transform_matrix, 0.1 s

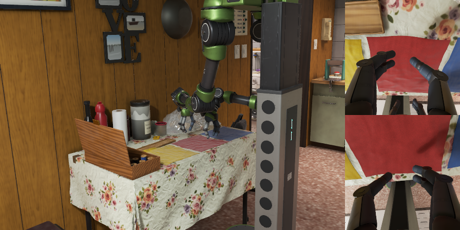R 337 -103 71, 0 -1 -100, -10 -99 1, 43, tips 0 -31 145, 12 30 147, -12 30 147. L 518 -104 78, 4 1 -100, -17 -98 -1, 31, tips 0 25 146, 12 -23 147, -12 -23 147. Base. Camera -782 1545 647, 64 -74 -22, -76 -65 -3
right matrix: 0.995 -0.104 0.000 0.337 -0.104 -0.995 -0.014 -0.103 0.001 0.014 -1.000 0.071; gripper: 0.043; thumb: 0.000 -0.031 0.145; index: 0.012 0.030 0.147; middle: -0.012 0.030 0.147
left matrix: 0.984 -0.174 0.044 0.518 -0.174 -0.985 0.005 -0.104 0.043 -0.013 -0.999 0.078; gripper: 0.031; thumb: 0.000 0.025 0.146; index: 0.012 -0.023 0.147; middle: -0.012 -0.023 0.147
base: 0.000 0.000 0.000

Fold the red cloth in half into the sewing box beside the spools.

right matrix: 0.995 -0.103 0.000 0.337 -0.103 -0.995 0.000 -0.100 0.000 0.000 -1.000 0.067
left matrix: 0.993 -0.114 0.008 0.518 -0.114 -0.994 -0.003 -0.120 0.008 0.002 -1.000 0.069; gripper: 0.030
